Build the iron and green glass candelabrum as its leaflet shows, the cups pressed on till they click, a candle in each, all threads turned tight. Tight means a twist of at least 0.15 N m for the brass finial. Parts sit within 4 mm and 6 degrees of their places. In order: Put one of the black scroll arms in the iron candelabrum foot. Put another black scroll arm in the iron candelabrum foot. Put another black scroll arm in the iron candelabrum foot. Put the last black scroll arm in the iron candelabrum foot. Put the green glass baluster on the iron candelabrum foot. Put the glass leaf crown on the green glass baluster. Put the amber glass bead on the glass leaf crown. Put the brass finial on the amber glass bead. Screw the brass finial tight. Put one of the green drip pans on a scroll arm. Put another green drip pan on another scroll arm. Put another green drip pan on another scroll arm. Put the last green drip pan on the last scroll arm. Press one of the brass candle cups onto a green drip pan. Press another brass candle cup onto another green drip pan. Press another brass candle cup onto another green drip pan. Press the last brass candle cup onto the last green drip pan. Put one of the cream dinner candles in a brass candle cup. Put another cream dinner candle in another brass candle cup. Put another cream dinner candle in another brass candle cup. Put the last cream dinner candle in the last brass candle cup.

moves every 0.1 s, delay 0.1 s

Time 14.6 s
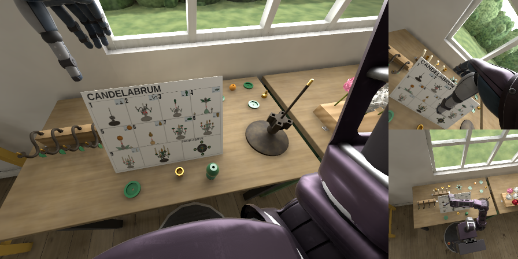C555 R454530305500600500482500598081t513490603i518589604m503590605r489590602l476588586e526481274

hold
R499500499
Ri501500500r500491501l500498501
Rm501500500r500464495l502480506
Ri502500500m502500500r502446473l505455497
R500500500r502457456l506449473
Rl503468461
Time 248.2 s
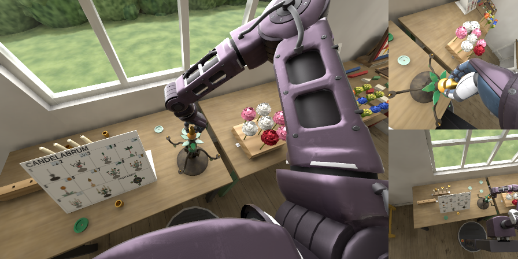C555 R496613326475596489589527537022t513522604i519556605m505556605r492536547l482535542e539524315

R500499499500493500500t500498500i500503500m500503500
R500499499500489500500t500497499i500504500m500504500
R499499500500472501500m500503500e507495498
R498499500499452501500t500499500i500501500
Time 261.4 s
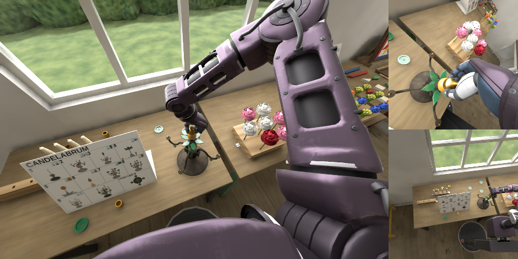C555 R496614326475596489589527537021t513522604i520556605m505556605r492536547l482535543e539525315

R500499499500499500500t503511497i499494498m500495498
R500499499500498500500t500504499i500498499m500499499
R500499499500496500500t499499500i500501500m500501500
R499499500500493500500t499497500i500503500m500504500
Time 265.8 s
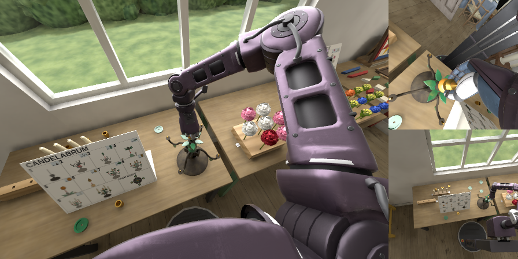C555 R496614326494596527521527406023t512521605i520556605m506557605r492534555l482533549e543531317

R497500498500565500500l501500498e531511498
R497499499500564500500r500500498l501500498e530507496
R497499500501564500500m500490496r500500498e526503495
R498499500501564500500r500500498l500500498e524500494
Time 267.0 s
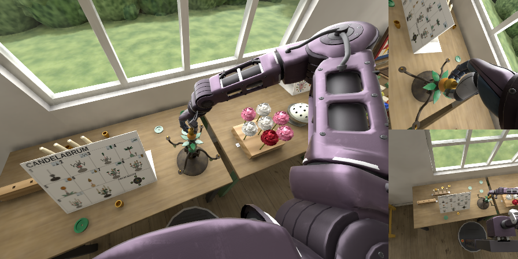C555 R496614326523596484419528552021t513522604i520556605m505557605r492534548l482534544e564534313

R502500500501564499500i498491497m500488496r499501499l500501499
R502499499501564499500e480500506
R502499498501565499500e471490506
R502499498501565499500e463479504
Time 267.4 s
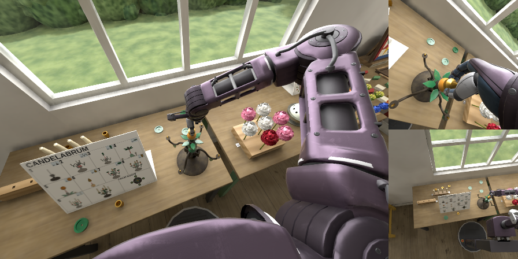C555 R496614326501596471495529596022t514522604i520556605m506557605r491535547l482535543e560536315

R502499497501564499500t499519494m499489496r500501500e459475502
R502499497500564499500e459475499
R502499497500565499500e465482498
R502499497500552499500
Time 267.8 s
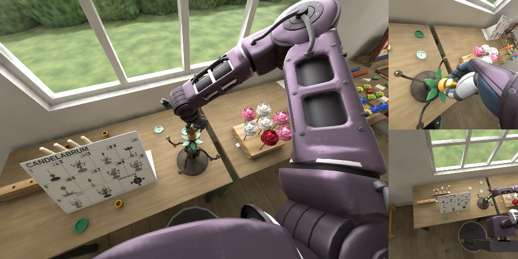C555 R496614326480596480569528567021t514522604i519556604m505556605r491536547l482535542e546528316

R501499497500529499500
hold
hold
hold
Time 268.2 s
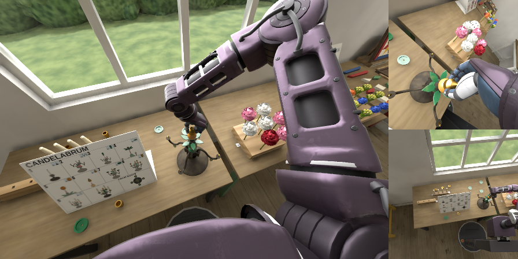C555 R496614326475596489589527537021t514522604i519556604m505556605r491536547l482535542e540526315

R500499498500500500500
hold
Rt498519494i499492498
hold
R500499498500498500500t499512497i500495499m500494498
R500499498500496501500t500502500i500499500m500499500
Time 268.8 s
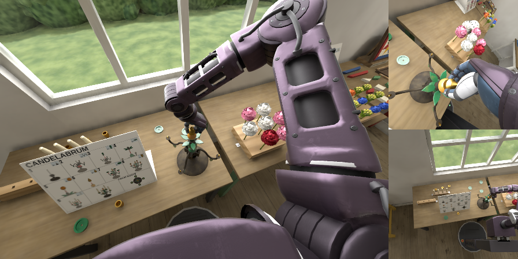C555 R496614326476596489589527536021t513522604i520556604m505556605r491536547l482535542e539526315

R500499498500493501500t500498500i500502500m500502500
R500499498500491501500t500497500i499504500m500504500
R499499499500482500500t499497500m500504500
R498499501500463500500
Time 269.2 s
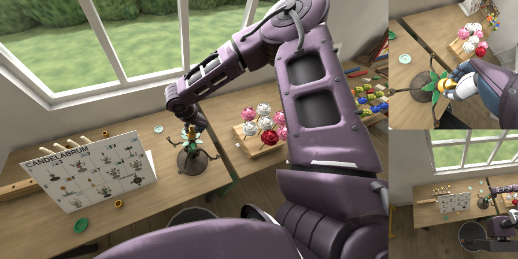C555 R496614326476596487587527542026t514519605i520558605m505558605r491536547l482535542e540526316

R497499501500446501500e515494497
R497500500500437501500t500499500r500499503l500499503e523499497
R497500499500435500500m500501500e534512499
R497500499500435500500t499500500i501501501r500497504l500498505e541524500
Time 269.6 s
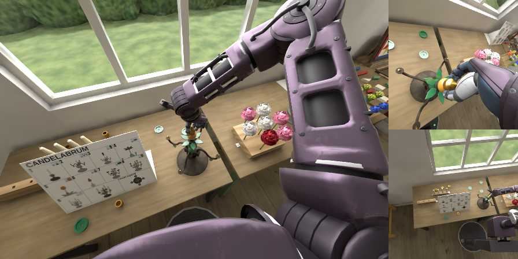C555 R496614326487596475547528584030t513517605i519560605m505561605r491536548l482535543e545525315

R497499499500435500500r500498503e539522498
R497500499499435500500r500499503l501499503
R496500498499436500500e525511495
R496500497499435501500r500500502l501500501e518510496
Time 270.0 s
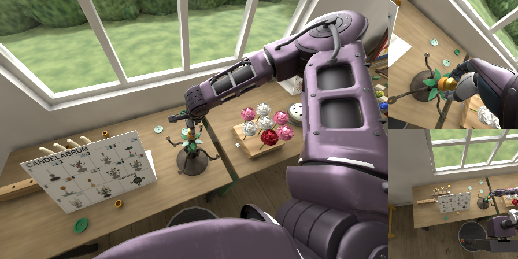C555 R496614326510596473468528590032t513517605i520561606m505562605r492533552l482533548e558532314

R497499497500436501500l500500501
R498499497500436501500r500500502
R499500497500438500500i500501500l500500501e507517501
R499500497499437500500
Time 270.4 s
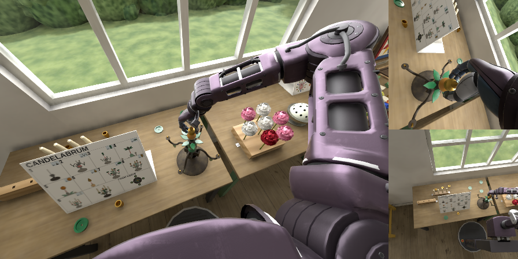C555 R496614326526596489411528535032t513517605i520561606m505562605r492533554l482532549e563534313

R500500496499436500500
R500499496499434501500
R500500496500434501500e484514507
R500500497500434501500e480506507
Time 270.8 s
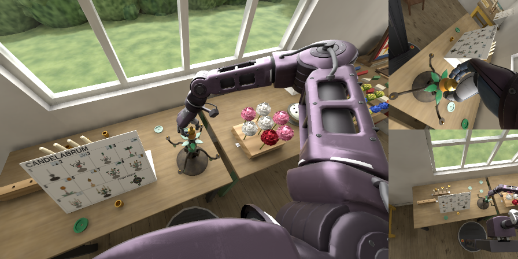C555 R496614326525596512414528457032t513517605i520562606m505562605r492533555l482532550e563543315

R501500497500434500500e474496507
R501499498500435500500e469485506
R501499499500436500500e465475504
R502499500500435500500e467471501
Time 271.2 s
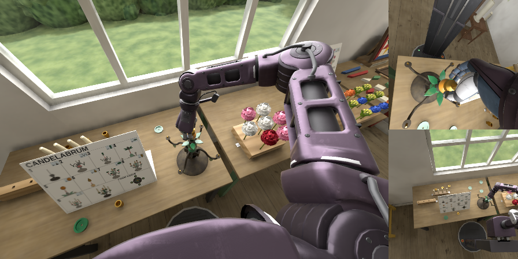C555 R496614325507596526476527407032t513517605i520562606m505562605r492533555l482532550e554542317

R502499500500435500500e468473499
R502499500500436500500e473479498
R501499500500442499500
R500499500500463499500e489494499
